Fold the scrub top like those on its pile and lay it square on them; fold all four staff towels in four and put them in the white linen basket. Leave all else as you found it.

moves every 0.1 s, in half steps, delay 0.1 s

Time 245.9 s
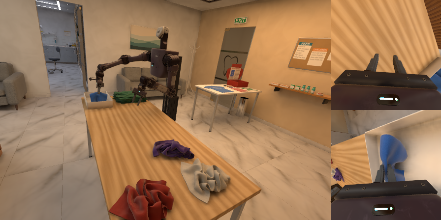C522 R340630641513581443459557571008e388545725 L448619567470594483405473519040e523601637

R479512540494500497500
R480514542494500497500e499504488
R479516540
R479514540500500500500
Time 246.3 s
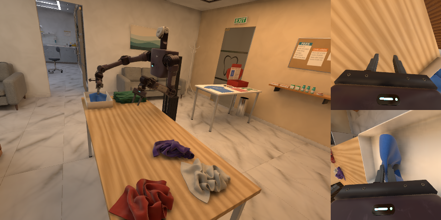C522 R335634651515578439460561569008e389546723 L448619567470594483405473519040e523601637

R481516538504500504500
R483520538507500505500
R483524538508500503500
R481524540508500503500
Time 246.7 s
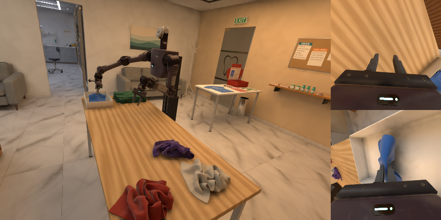C522 R330638660513581442458557571008e389548719 L448619567470594483405473519040e523601637

R479524540509500505500
R480528542513500509500
R480528544519500512500
R478528546521502512500
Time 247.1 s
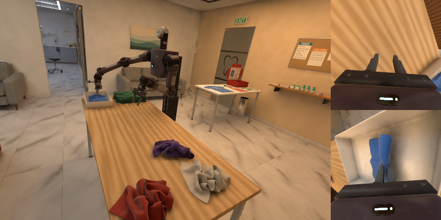C522 R324645669510586449456549575008e390551713 L448619567470594483405474519040e523601637

R480528544519502512500e508518481
R490518527513500509500e505510493
R499504510e502504496
Re502502496
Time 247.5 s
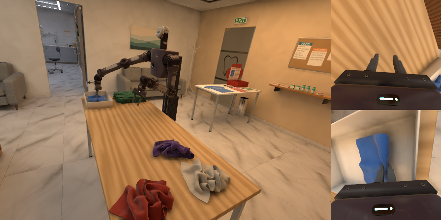C522 R320650676504591458453538580008e391553712 L448619567470594483405473519040e523601637

hold
hold
R506498501502500502500
hold
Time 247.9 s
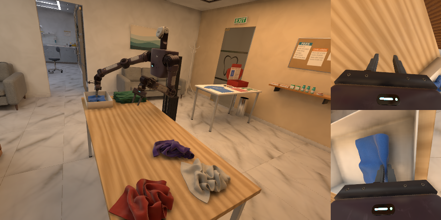C522 R320650676504591459453538580008e391553712 L448619567470594483405473519040e523601637

R504496500500500500520
hold
hold
hold
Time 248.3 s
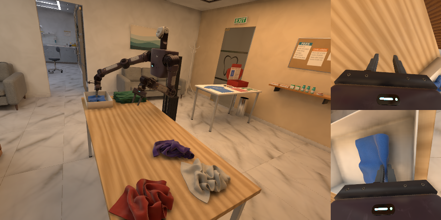C522 R320650676504591459453538580008e391553711 L448619567470594483405473519040e523601637

R506496501
hold
hold
hold
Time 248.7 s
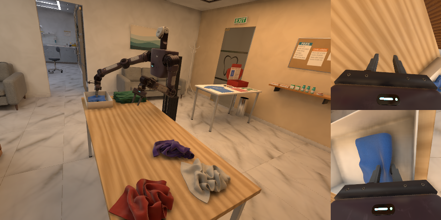C522 R320650676504591459453538580028e391553711 L448619567470594483405473519040e523601637

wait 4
R504488504502500502500
R505478508509500505500
R505464510513500507500
R507454511513500507500
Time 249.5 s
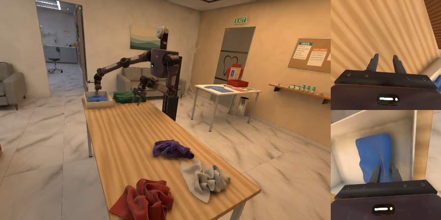C522 R320647677502593463452533581028e389547716 L448619567470594483405473519040e523601637

R511448511511500507512
R517448507511500507500
R520448500511500509500
R526448494509500509500
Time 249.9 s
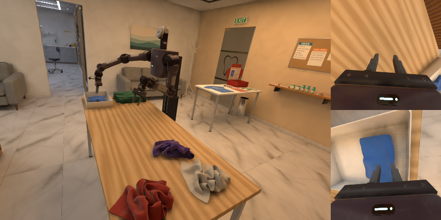C522 R321637679496596471451523584037e387538730 L448619567470594483405473519040e523601637

R529446491509500507500
R533444489509500507500
R539442486511500507500e504464522
R543438484511500507500
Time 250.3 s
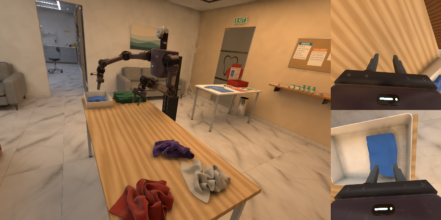C522 R327625677490597478450514585040e388530738 L448619567470594483405473519040e523601637

R535450487509500505500
R520476494
hold
R502500500500500500500
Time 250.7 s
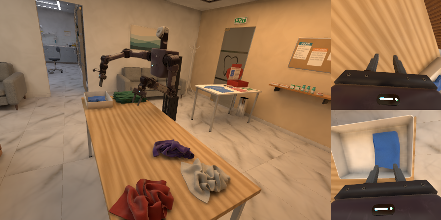C522 R333617675486597482450508586040e389527741 L448619567470594483405473519040e523601637

hold
hold
R504492500 L504494500
R504480500e499482494 L504482500e495486494
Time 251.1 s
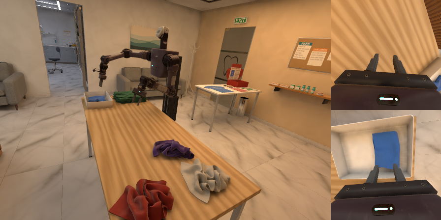C522 R333617675486597482450508586040e389527741 L448619567470594483405474519040e523601637

R502464500e499464494 L502464500e495468494
R502452500e499456494 L502452500e495458494
R504448500e500456496 L504450500e495458492
R504450500e500458496 L504454500e495460492
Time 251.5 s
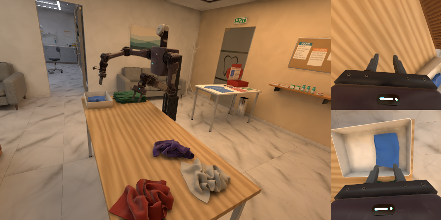C522 R333611675486597482450509586040e389521741 L448612567470594483405473519040e523595636

R502460500e497462494 L502462500e498460496
R502476500e497472492 L502478498e500466500
hold
R504500500
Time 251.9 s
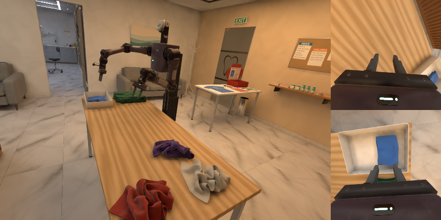C522 R332602675486597482450509586040e389512741 L448604567470594483405473519040e523587636

hold
hold
hold
R504498500
R505500493500496502500
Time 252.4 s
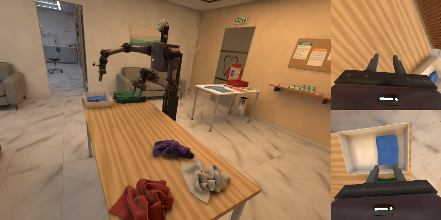C522 R333602675486597482450509586040e389512741 L448604567470594483405473519040e523586636

R512508481498490504500
R519514466498484504500
R526520452499478506500e496520478
R537526437499472508500e496532474
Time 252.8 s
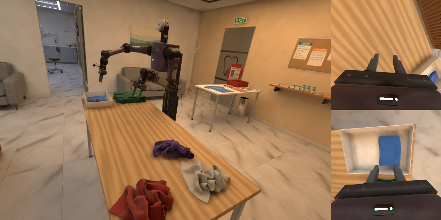C522 R334604671486597481444508582040e388513739 L448604567470594483405474519040e523586636

R548532425497468510500e495540470
R557534415495462512500e497544468
R568534406493458515500e499546466
R581534394489456515500e503554466
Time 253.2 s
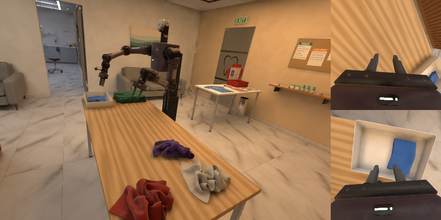C522 R345613652484595474422504562040e388523733 L448604567470594483405474519040e523586636

R594532387487456515500e509564465
R606528386485456515500e513566463
R616518385483458518500e519572466
R622506387480462518500e527578469
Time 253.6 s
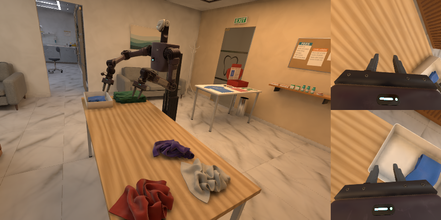C522 R363619631484591462407499537040e390534727 L448604567470594483405473519040e523586636

R625496393477466516500e536582471 L502498502
R622484403477472516500e544584474
R615472413479478516500e554586477
R604460427479486516500e563584480
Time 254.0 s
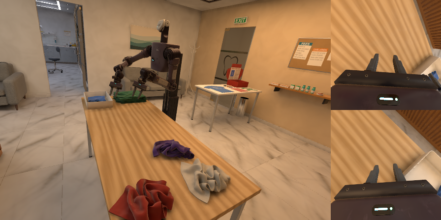C522 R390619607485582444401491512040e397551721 L448604567470594483405473519040e523586636

R589456444481492514500e569580486
R571454462487498511500e578576491
R552454479491504509500e584568493
R536462497496508504500e586562498
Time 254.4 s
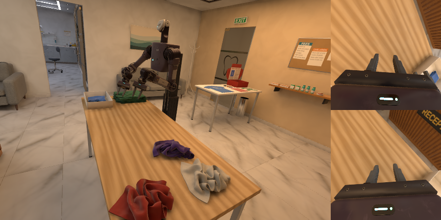C522 R410609593481572433402481508040e417573718 L448604567470594483405473519040e523586636

R521472514502512502500e590554500
R511480529506514499500e593546502
R504492544512514495500e591538504
R499504556515514493500e589530506
